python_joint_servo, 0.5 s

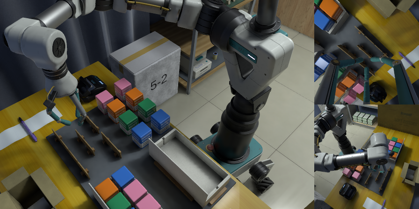R joints 119 37 -97 77 -78 96 -71, 651 -158 157, -1 0 -100, 37 -93 0, 27, tips 0 -18 200, 18 11 200, -18 11 200. Torso joints 185. Base. Camera 708 423 822, -35 -56 -75, -84 54 -1
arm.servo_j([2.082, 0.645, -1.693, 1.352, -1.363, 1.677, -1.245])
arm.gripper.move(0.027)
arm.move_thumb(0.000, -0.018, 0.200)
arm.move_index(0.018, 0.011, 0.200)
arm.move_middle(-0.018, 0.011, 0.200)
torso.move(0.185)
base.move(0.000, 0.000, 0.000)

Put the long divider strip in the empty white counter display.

arm.servo_j([1.985, 0.576, -1.668, 1.189, -1.436, 1.633, -2.544])
arm.gripper.move(0.015)
arm.move_thumb(0.000, -0.013, 0.200)
arm.move_index(0.012, 0.007, 0.200)
arm.move_middle(-0.012, 0.007, 0.200)
